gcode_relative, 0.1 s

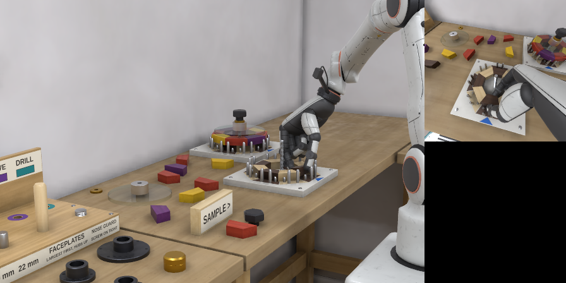R 476 -254 45, -24 46 -86, 95 -9 -31, 13, tips 22 42 177, 22 88 178, 10 64 89, -14 60 79, -31 59 72. Base. Camera -227 1308 503, 52 -83 -22, -85 -53 -1

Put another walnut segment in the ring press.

G91 G1 X-1.3 Y-0.3 Z-2.4 A0.0 B0.0 C0.0 S0.0
